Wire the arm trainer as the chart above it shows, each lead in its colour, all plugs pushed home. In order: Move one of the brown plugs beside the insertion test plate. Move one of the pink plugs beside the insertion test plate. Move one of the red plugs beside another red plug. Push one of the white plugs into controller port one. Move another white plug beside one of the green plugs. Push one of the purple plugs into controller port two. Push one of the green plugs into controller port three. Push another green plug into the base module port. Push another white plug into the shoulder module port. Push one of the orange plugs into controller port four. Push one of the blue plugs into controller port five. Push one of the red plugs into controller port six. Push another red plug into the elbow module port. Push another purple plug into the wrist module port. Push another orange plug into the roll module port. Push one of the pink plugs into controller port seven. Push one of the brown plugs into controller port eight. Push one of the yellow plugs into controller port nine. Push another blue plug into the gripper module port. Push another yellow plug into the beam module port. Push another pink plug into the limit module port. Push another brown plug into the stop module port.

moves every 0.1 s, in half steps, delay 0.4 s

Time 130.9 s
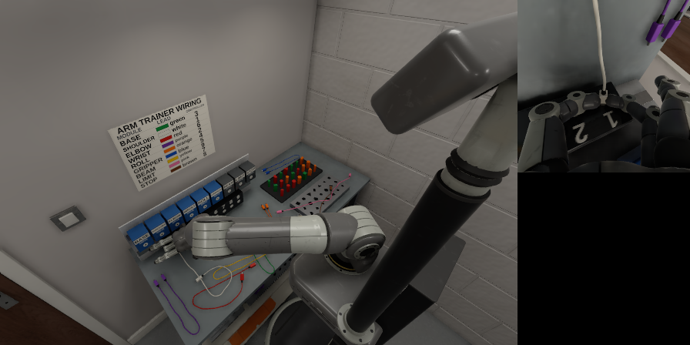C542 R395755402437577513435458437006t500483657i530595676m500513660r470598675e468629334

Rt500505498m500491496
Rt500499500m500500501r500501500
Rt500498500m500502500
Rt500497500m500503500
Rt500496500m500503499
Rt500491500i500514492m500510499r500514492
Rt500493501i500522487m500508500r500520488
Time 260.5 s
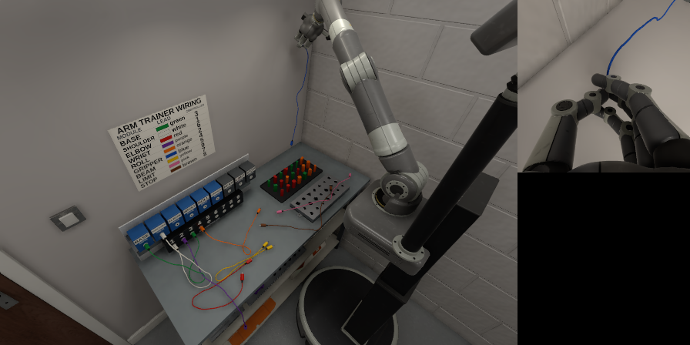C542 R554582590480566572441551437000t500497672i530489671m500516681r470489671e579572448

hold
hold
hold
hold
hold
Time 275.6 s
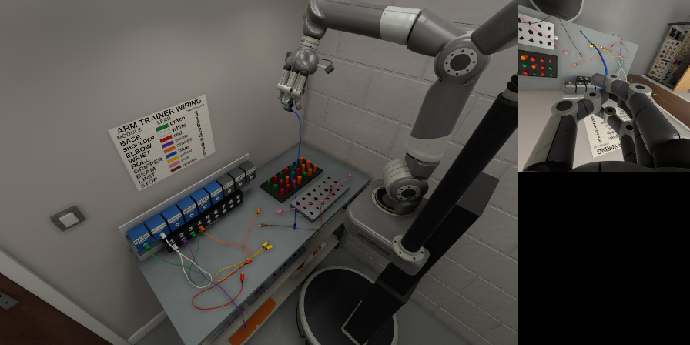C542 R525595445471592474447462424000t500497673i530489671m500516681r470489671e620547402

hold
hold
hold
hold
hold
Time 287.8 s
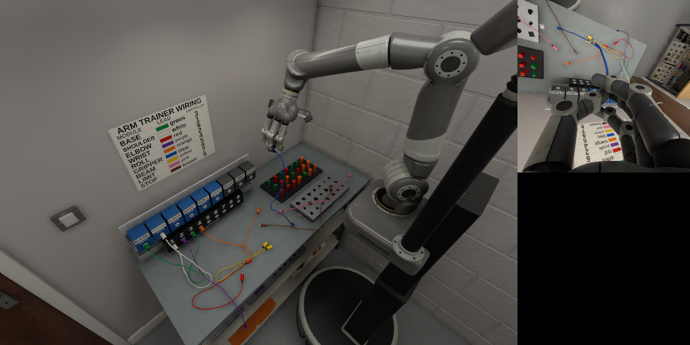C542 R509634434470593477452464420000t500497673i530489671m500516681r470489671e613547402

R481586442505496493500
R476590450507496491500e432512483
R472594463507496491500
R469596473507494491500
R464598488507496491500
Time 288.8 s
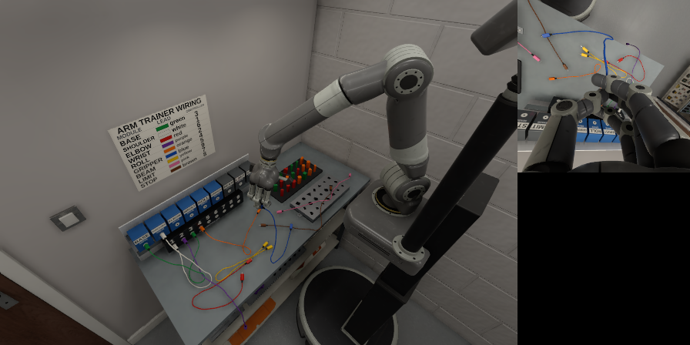C542 R497682406486598486456481412000t500497673i530489671m500516681r470489671e583554396

R462582536506498495500e425564494
R464578540506500497500e431566496
R467574544506500497500
R469572550504500498500
R470568554504500500500
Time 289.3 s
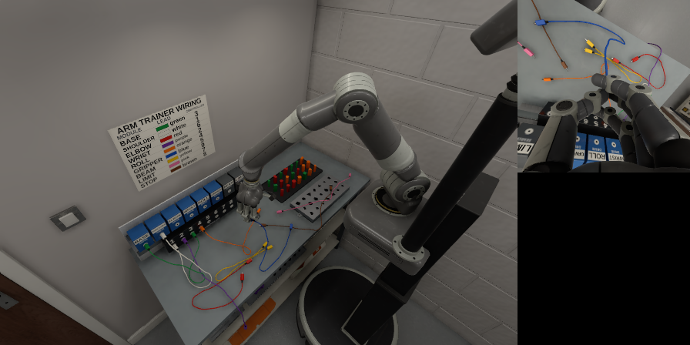C542 R486708411495600491457490410000t500497673i530489671m500516681r470489671e557570395

R472564557504500500500
R474560559504500500500
R474558559504502500500
R474560559504502502500
R474560557e474564539
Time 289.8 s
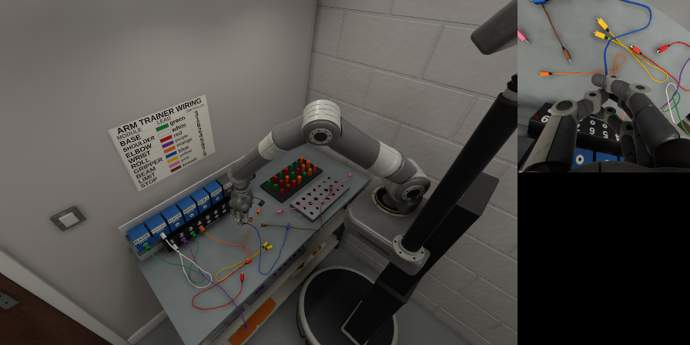C542 R477729423499600496457496410000t500497673i530489671m500516681r470489671e540589397

R476560555502500502500e478564541
R477558551502502502500e480566534
R484554536e487554524
R492550519502500502500e490544515
R497542506
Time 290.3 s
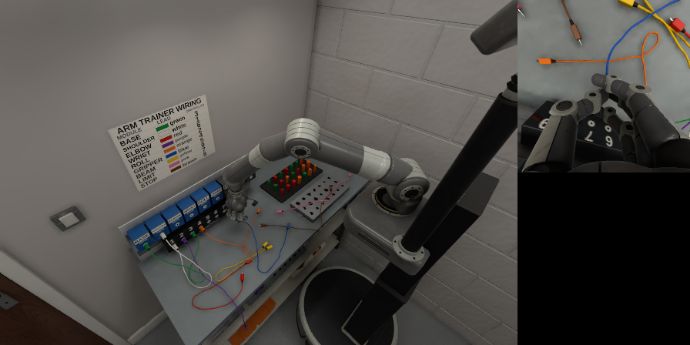C542 R470746439500600499457499410000t500497673i530489671m500516681r470489671e531607406

R500532502
R500518500
hold
hold
Rt500510495m500485495
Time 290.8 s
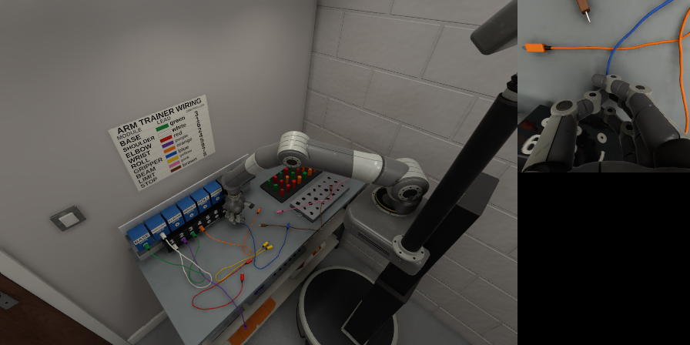C542 R466760447500600500456500410000t500497673i530489671m500516681r470489671e527622412

Rt500499500m500499500
Rt500498500i500502500m500501500r500502500
Rt500497500i500503500m500502499r500503500
Rt500495500i500505500m500503499r500505500
Rt500488502i500515503m500505498r500515503
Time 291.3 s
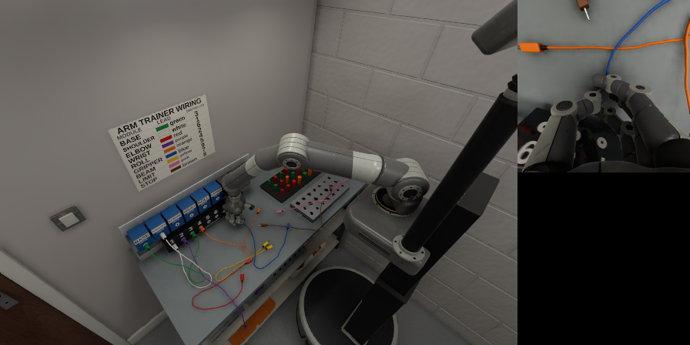C542 R466762447500600500456500410000t500497672i530489671m500517681r470489671e526623412

Rt500475504i500524505m500510497r500524505
Rt500471505i500525506m500505498r500525506
Rt500476504i500519505m500500499r500518504
Rt500495502i500514504r500510503
Rt500504500i500510502r500505501
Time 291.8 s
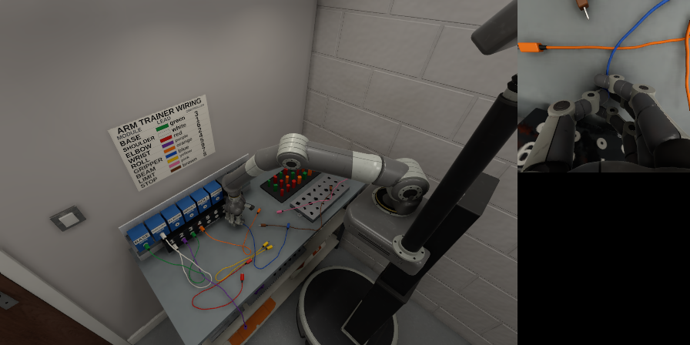C542 R466762447500600500456500410004t500494671i530496671m500521680r470495672e526623412

Ri500508502m500498500
Rm500498500
Rt500502500m500497499r500501500
hold
hold
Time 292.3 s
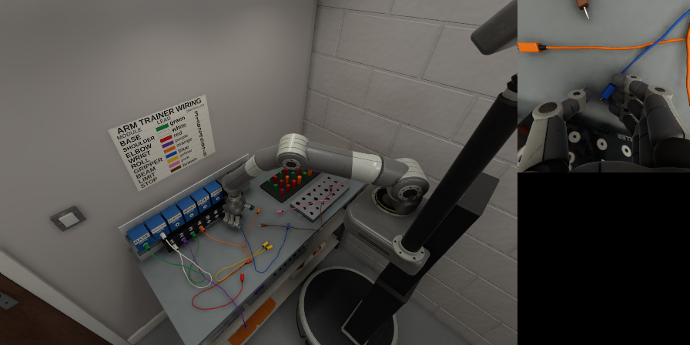C542 R466762447500600500456500410031t500470676i530522678m500525678r470522678e526623412

R502492500
R502478500i500502501
R500460500500500502500i500501500m500499500
R502446500500502504500i500498499m500501500
R504444498503506508500i500497499
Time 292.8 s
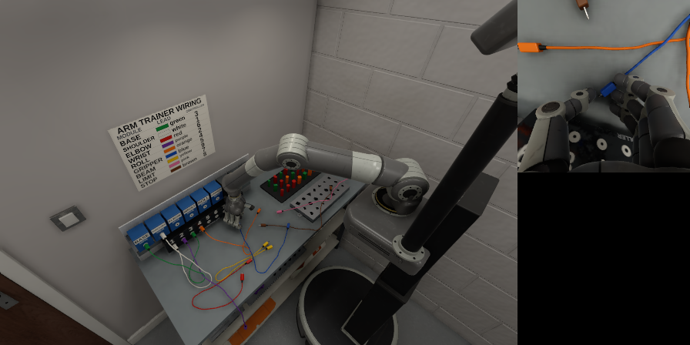C542 R466762447500600500456500410026t500474676i530525678m500524678r470523678e526623412

R507452493506508513500i500497499
R511462489506512519500
R513472489509514523500
R515478488509514523500i500499500e525446493
R515478490510514521500e526450499
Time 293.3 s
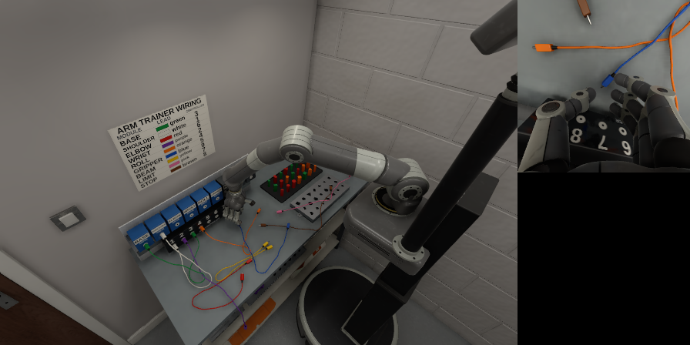C542 R466752447496600501454499411025t500474676i530526678m500523678r470523678e529613410

R513478491510514521500e524456501
R513480489510512521500e522462502
R511482493510512517500
R508486495507508513500
R504492496503504508500
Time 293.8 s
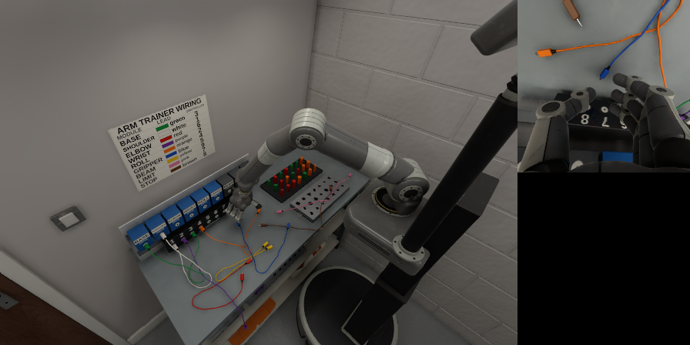C542 R469743445477597511444496417026t500474676i530523678m500524678r470523678e535597407

hold
hold
hold
Rt500497502i500505502m500503502r500506502
Rt500481506i500523505m500519505r500523504
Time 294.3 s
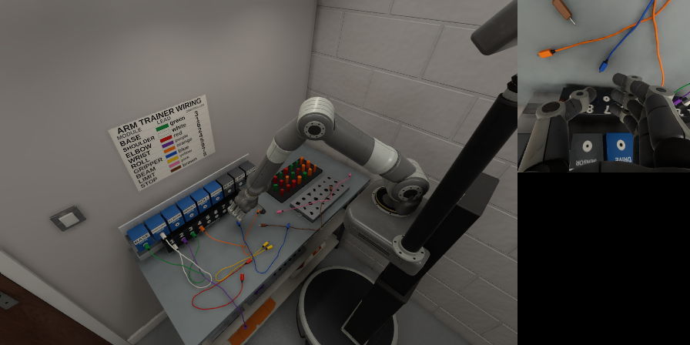C542 R471739443464591520438493422026t500474676i530523678m500524678r470523678e540590408

Rt500457506i500557503m500542505r500557502
Rt500442499i500579488m500556499r500578488
Ri500566480m500547495r500567480
Ri500538481
Rt500484495i500517489r500517489
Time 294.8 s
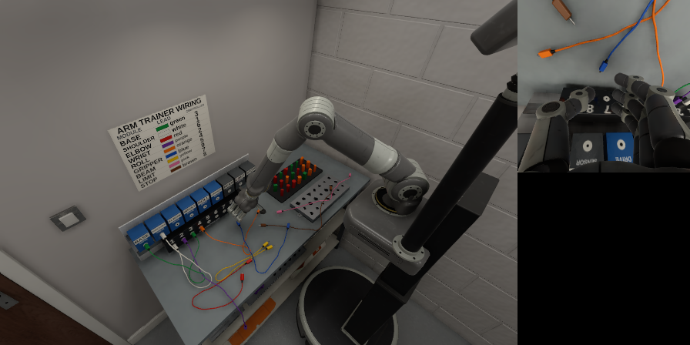C542 R471739443464591520438493422037t500469678i530531681m500529680r470531680e540590408

Ri500513490r500511491
Rt500495498r500509493
R502500500502502502500t500507499m500492499
R502502498t500512500m500488500
Rt500511499m500490499
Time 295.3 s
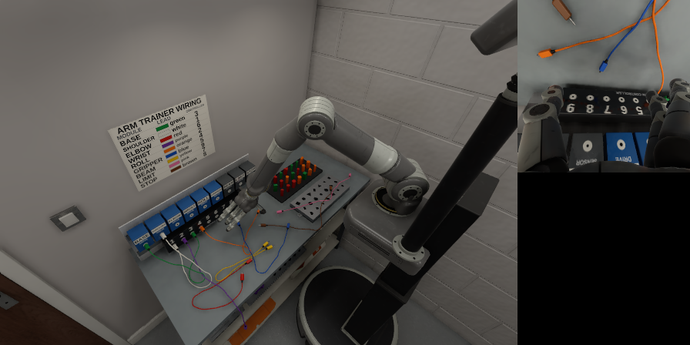C542 R471739443464591520438493422152t500412678i530616664m500590679r470615664e540590408

R500504498500502502500t500509499i500502498m500489499
Rt500508500m500489500
R502504498t500507500m500488500
R502502498500500502500t500507500m500488500
R502502498502502502500t500507500m500488500
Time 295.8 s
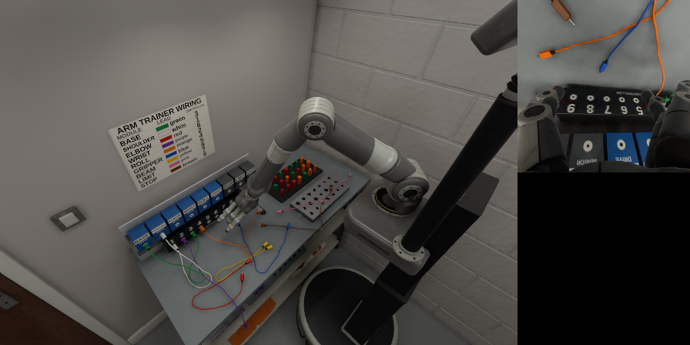C542 R472739442464591521437493423137t500419676i530622659m500579678r470624657e540590407

R500502500t500507500m500488500
R500504496500502502500t500508499m500488500
R502506496500504502500t500509499m500488497
R502506498500504502500t500509500m500488492
R502506496500504502500t500510500m500487486
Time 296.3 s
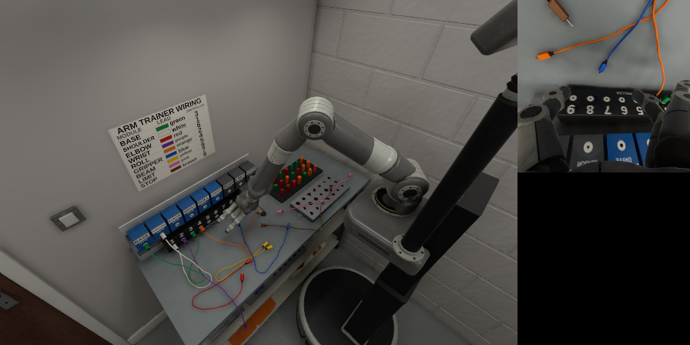C542 R472740442463590522436492424108t500429676i530622660m500560678r470624657e540590408

R502506498500504504500t500510500m500488485
R500506498500504504500t500510500m500489491
R500506498500504502500t500511494m500490496
R499506494500504502500t500512489m500494499
R500506496500504502500t500512485m500494499
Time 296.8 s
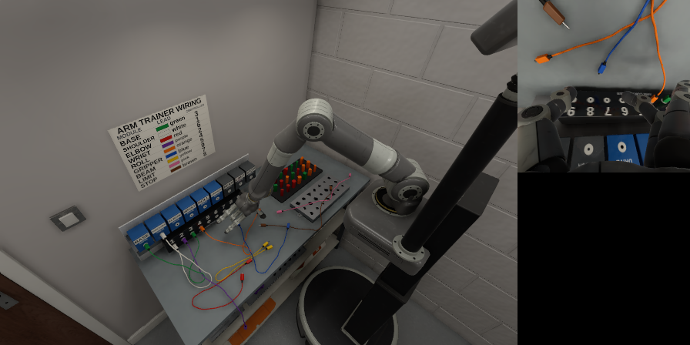C542 R472742441462589524434492426075t500441676i530622660m500540670r470624657e539591408

R502506498498506502500t500513487m500496500
R500506498498506504500t500510492
R500506498500506502500t500507497
R498506498500506502500t500505500
R498506496498506502500t500505501
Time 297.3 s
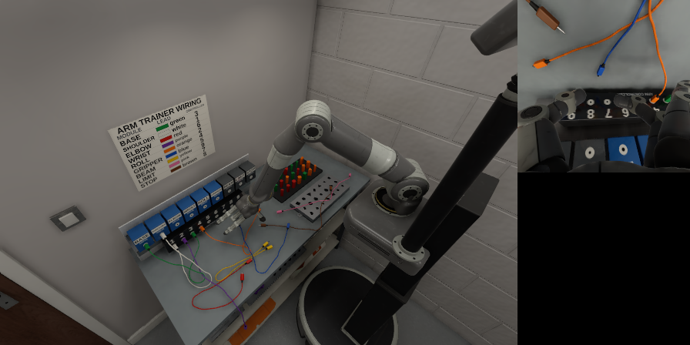C542 R472743440461588526431490428043t500460666i530622660m500526660r470624657e538593408

R498508500498506502500t500504500m500498499
R498506500500506502500t500505499i500501499m500495498r500497503
R498506498500506500500t500500499i500503497m500499500r500501500
R498506498500506500500t500501500i500504496m500502501
R498506498500506502500m500503501r500501499
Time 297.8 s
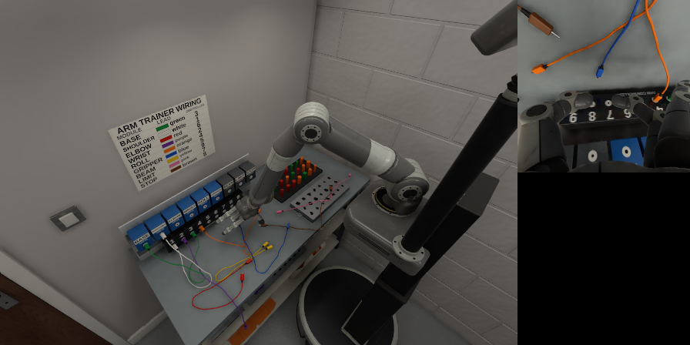C542 R471745439460588527427488433028t500471658i530622660m500523660r470624657e537594409

R498506500500506502500
R498506500500506500500i500503497
R498506500502506500500
R496504500502504500500r500502498
R496504500502504500500i500503497
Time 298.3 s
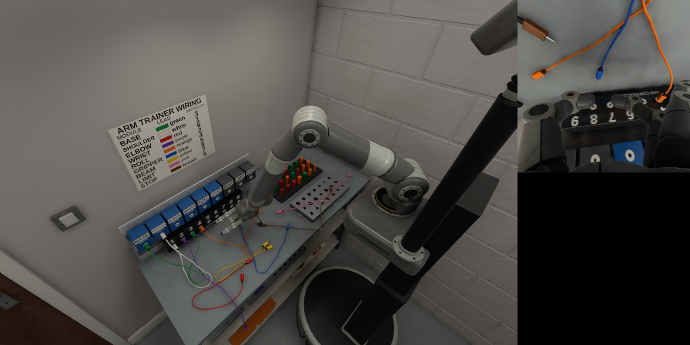C542 R471747439461587529423487437025t500474658i530621660m500522660r470624658e536596406

R498504502502506500500
R498506498502504500500
R498506500502504500500i500503497
R498506502502504500500e494514464
R498504502502504500500i500503497e494512464
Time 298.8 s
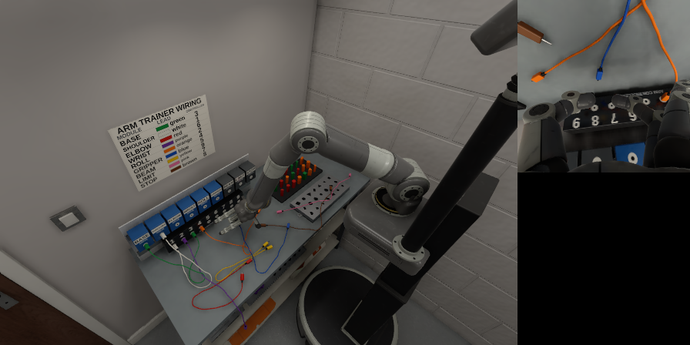C542 R470748440462587532420487441025t500474658i530620661m500523660r470623659e534599402

R498502498502504500500i500503497e495510476
R498502500i500503497
R498502502502502500500
Ri500505496
R498502498i500506495
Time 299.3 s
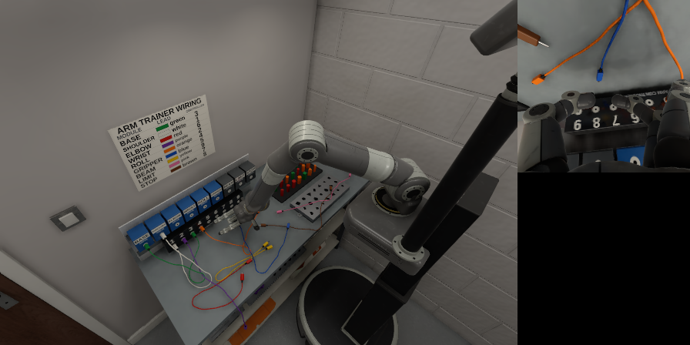C542 R469750440464587535418488444025t500475658i530618663m500523660r470623659e532602394

R500502502502502498500i500506495
R500502502i500505496
R498502498502502500500i500505496
Ri500504496
hold
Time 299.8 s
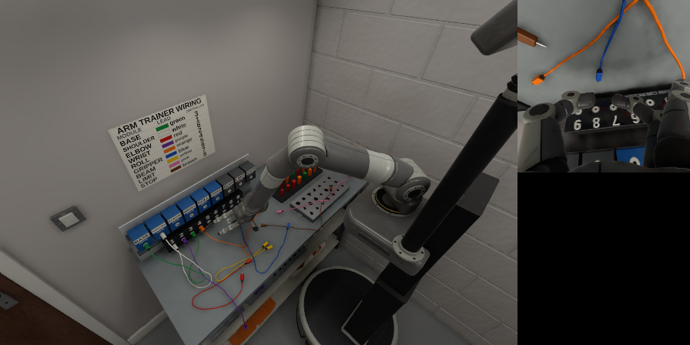C542 R468751440465586537417489445025t500475658i530618663m500523660r470623659e532603391

Ri500503497
Ri500505496
hold
R498506502i500503498
R497518506
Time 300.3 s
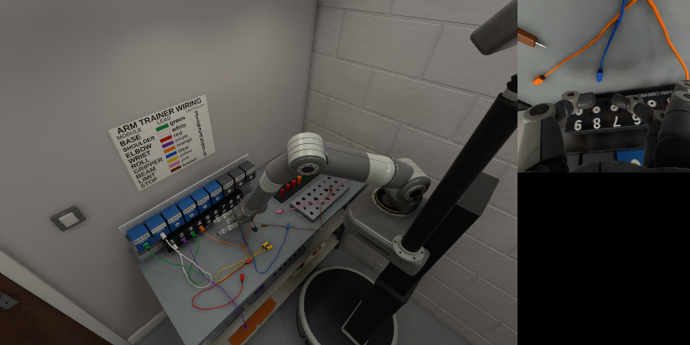C542 R468751440466586538416491447025t500475658i530621660m500523660r470623659e531606386

R495534511500498500500
R496548515500496498500
R493552513
R495548507498498500500
R498538502
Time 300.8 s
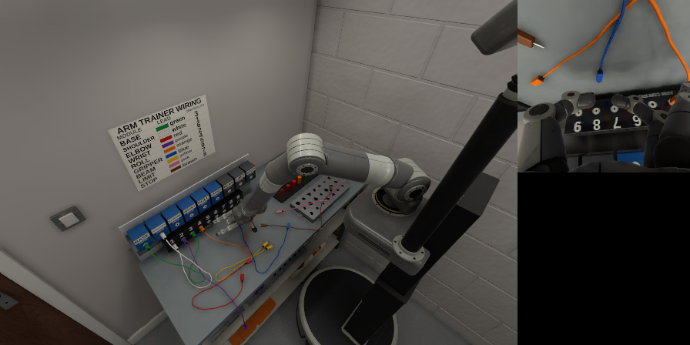C542 R468753441466586538416490447025t500475658i530625657m500523660r470623659e531607387

R500530502e494522515
R500520500e494518505
R498508498e499506506
hold
R500508498t500499502
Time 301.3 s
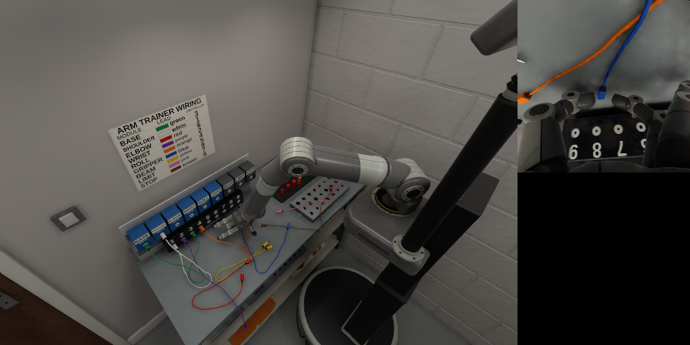C542 R467766443466586537417491445025t500475658i530624658m500523660r470623659e527616396

hold
Rt500498503
Rt500503502m500495500r500502498
R498512498
Rt500503501m500495500
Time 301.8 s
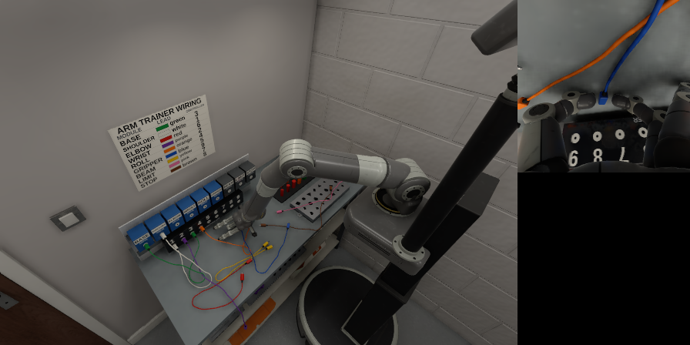C542 R467767444466586537417491445024t500475656i530624658m500523660r470623659e526618396

Rt500502502m500495500
Rt500502502m500495500
Rm500495500
Rt500502502m500495500
Rt500498502m500499500
Rt500504499i500499501m500490494r500501499
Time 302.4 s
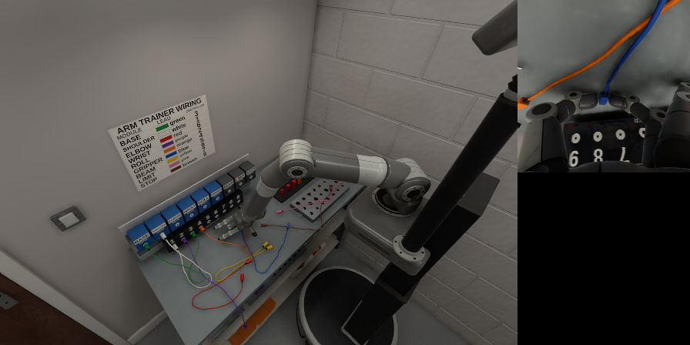C542 R467767444466586537417491445015t500479656i530624658m500517660r470622660e526619396

Rt500511495i500496504m500480486r500497502
Rt500516492i500492507m500474481r500494505
R498510498i500491508m500476483r500493506
Rt500516492m500474483r500495504
Ri500490508r500495503
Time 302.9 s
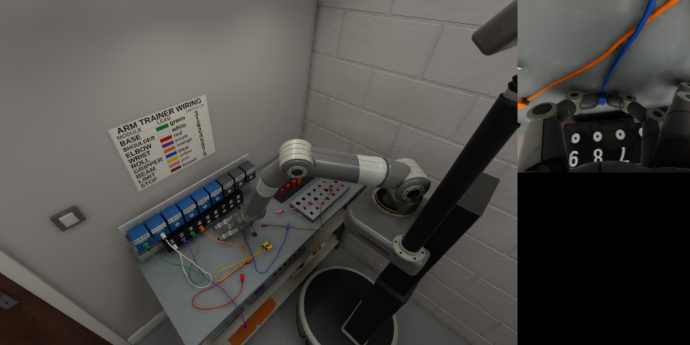C542 R467767444466586537417491445009t500480656i530624658m500513660r470622660e526619396

Ri500489508r500496503
Ri500489508
R504504504
R504494504i500492506r500501499
R506480503
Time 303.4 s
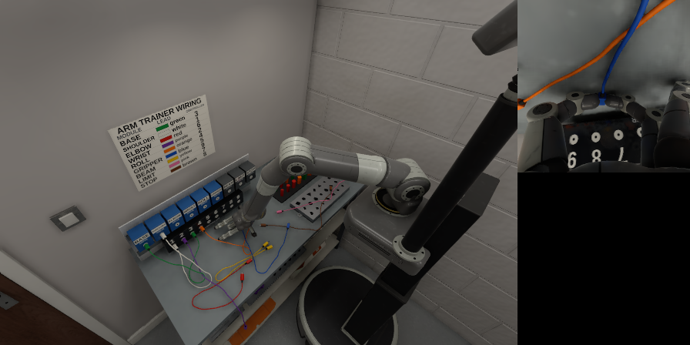C542 R466768443465586536417489445006t500481656i530619662m500511659r470611668e526618399

R506464501i500492506
R504456500t500515493i500493505m500476484r500502499
R500456500t500512495i500494504m500480488r500502499
R502470502t500508497m500485492r500500499
R500486502t500506497i500499501m500488493r500500499
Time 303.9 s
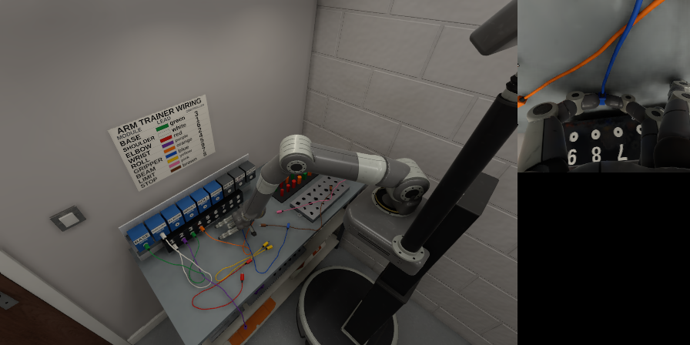C542 R466765444465586536417489445006t500482656i530613667m500511659r470606672e527616399

R502498500
Ri500501499r500495502
Ri500502499r500493504
R502500502
R505490508t500507497r500495502
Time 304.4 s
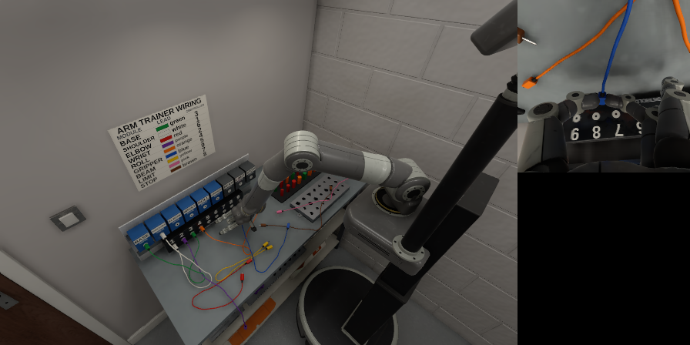C542 R466756444466586537417490445007t500481657i530606672m500512660r470604672e529609393

R512478517
R524458532500494498500
R533440547498488496500e534432571
R540426554496484498500t500508496i500502498m500486492r500499500e550418587
R542418554496482498500t500510495m500483490e563416594
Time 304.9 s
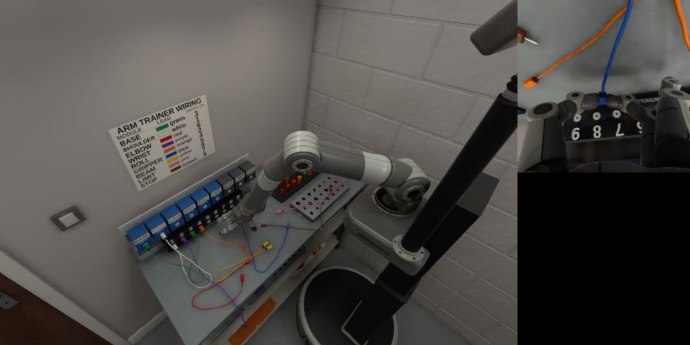C542 R467756444466586537417491445007t500481656i530605672m500512660r470597676e530608394

R538408536494482501500t500512493i500503498m500480487e575414580
R530402513492484503500t500514492m500478485
R502430482491486507500t500515491m500475483
R469472453489488509500t500516491m500474482
R445518444489492509500
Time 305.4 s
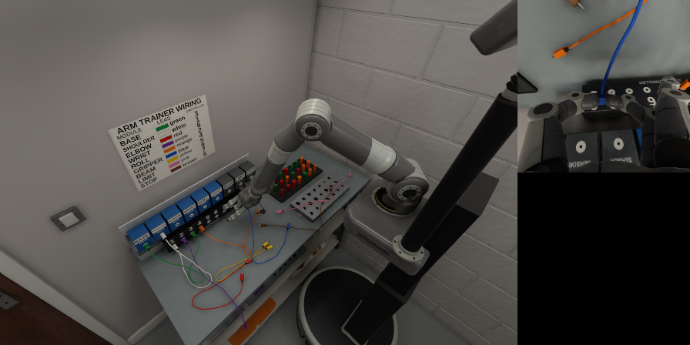C542 R476739456463587532424491436007t500481656i530603673m500512660r470594676e541590413

R435548443489494513500t500514492i500502498m500476484r500499501
R433560443488496515500t500512493i500502499m500479487e477574587
R432558447488500515500t500514492m500476484e477582579
R428554452490502515500t500516491m500474482r500501500e472584555
R426550452490504515500e468582534
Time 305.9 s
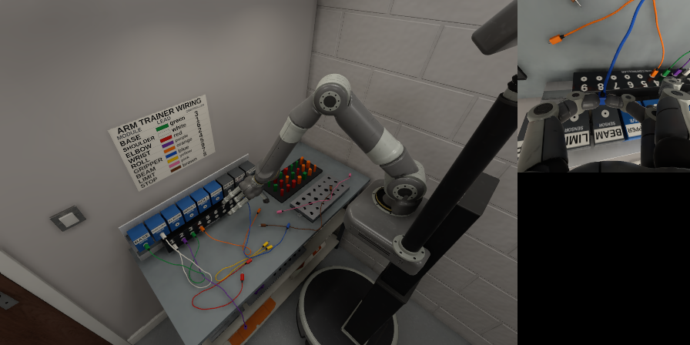C542 R473726449454587520433481429006t500482656i530605672m500511660r470594676e552580424

R425542458490506515500e466578518
R428538464492508515500e466572504
R439528473495508511500e471558493
R453520479e479540488
R472510487498502504500e487522489
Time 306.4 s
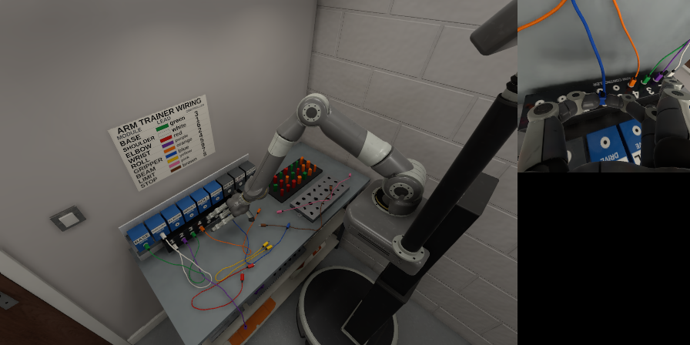C542 R453741435444582512436466432006t500482656i530605672m500512660r470595677e543601438

Re496510498
hold
Rt500512493i500501499m500479487r500498501
Rt500510495i500507495m500483490r500503498
Ri500507495r500517490
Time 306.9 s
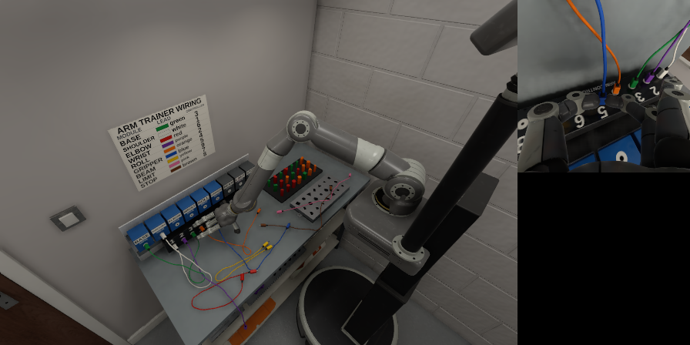C542 R438748428438578512435458437006t500482656i530606672m500512660r470595677e536614436

Ri500507495
Ri500507495r500517490
Rr500515489
Ri500507495r500513489
Ri500507495r500510491
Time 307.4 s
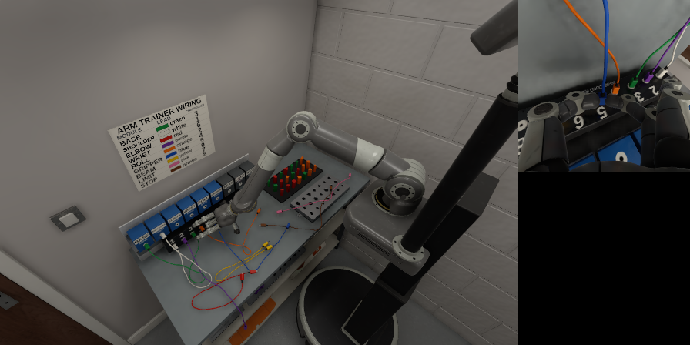C542 R438748428438577512435458437006t500482656i530607671m500512660r470599674e536614436

Rr500506495
Ri500506495r500502499
hold
hold
R495508507
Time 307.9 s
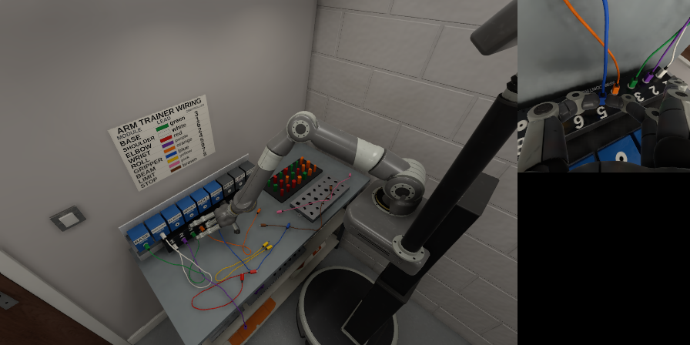C542 R438748428438577512435458437006t500482656i530612667m500512660r470623657e536614436

R489518513
R488526517
R486528520500502500500
R486520518
R487512513
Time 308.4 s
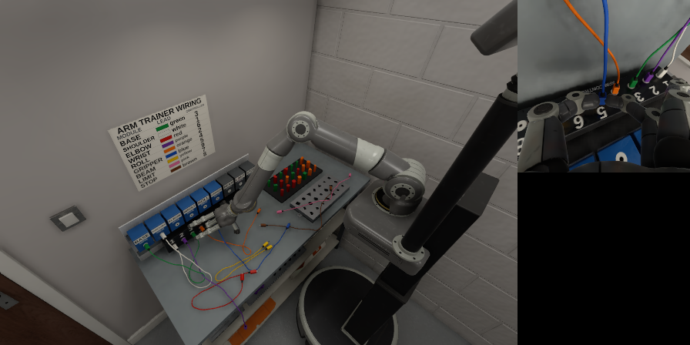C542 R438749429438577512435458437006t500482656i530614666m500512660r470625656e536615436

R489504513
R491502511
hold
hold
Rt500501501i500511491m500497499r500499501
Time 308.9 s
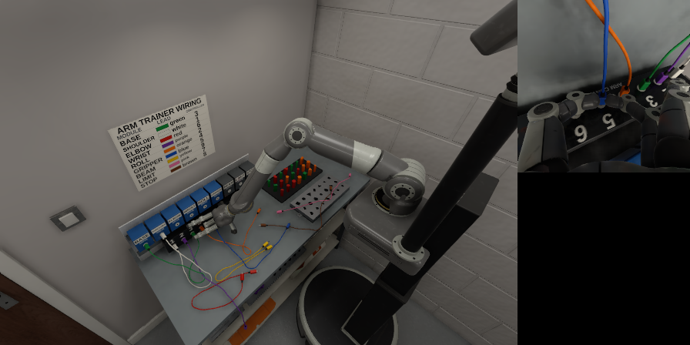C542 R434755433438578512435458437006t500482656i530614666m500512660r470625656e534621437

R494500505t500505499i500508493m500491496r500495504
Rt500509496i500503498m500483490r500493506
Rt500515492i500495504m500476484r500493506
Rt500516491i500492506m500473482r500492506
Rt500518490i500492506m500472480r500492506
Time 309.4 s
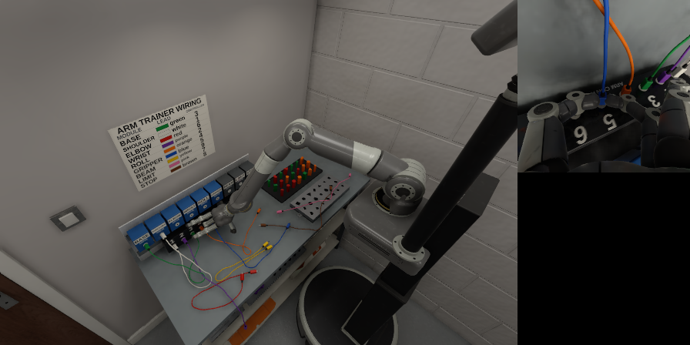C542 R433755434438578512435458437007t500482657i530616665m500512660r470625656e534622437

R495498507i500492506r500492506
R493498509i500492505r500492505
R489498511i500494504r500492505
R487498513r500492505
R486498516i500497502r500492505
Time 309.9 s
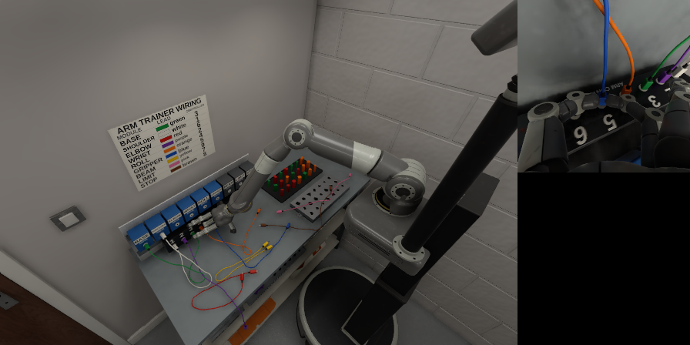C542 R433755434438578512435458437006t500482656i530613666m500512660r470614666e534622437

R484500518
R482500518i500499500r500492505
R484502516
Ri500499500r500492505
Ri500496502
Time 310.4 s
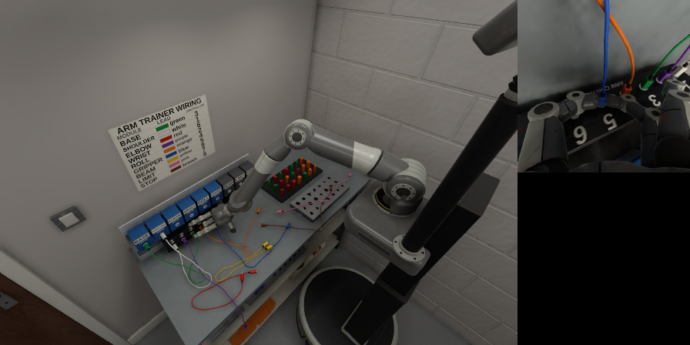C542 R433755434438577512435457437006t500482657i530605672m500512660r470610669e534623437

R491500509
R494500505i500495502r500493504
R496500502
Ri500497501
Ri500497501r500492504
